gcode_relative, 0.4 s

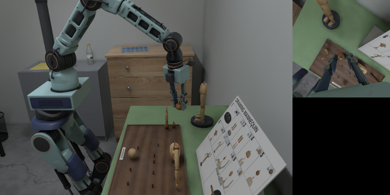R 589 -117 192, 11 13 -99, 75 -67 0, 34. Base. Camera 531 -1087 630, -8 92 -38, 100 7 -4

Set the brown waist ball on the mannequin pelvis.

G91 G1 X53.2 Y71.4 Z42.2 A-0.5 B-0.1 C6.3 S0.0
